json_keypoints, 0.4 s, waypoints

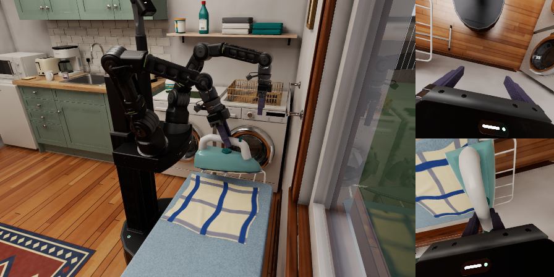R 469 -238 1066, 41 -1 -91, 1 100 -1, 29. L 549 197 1070, 0 0 -100, 0 100 0, 110. Camera 659 -1139 1530, -27 86 -44, 96 30 -1
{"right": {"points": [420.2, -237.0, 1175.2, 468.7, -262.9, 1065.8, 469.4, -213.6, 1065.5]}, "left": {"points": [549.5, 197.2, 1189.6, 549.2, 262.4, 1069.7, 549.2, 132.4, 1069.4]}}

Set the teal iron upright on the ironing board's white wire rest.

{"right": {"points": [420.3, -147.9, 1164.4, 469.2, -158.3, 1054.8, 469.4, -137.9, 1054.8]}, "left": {"points": [549.1, 197.8, 1189.5, 549.0, 262.9, 1069.6, 549.0, 132.9, 1069.5]}}
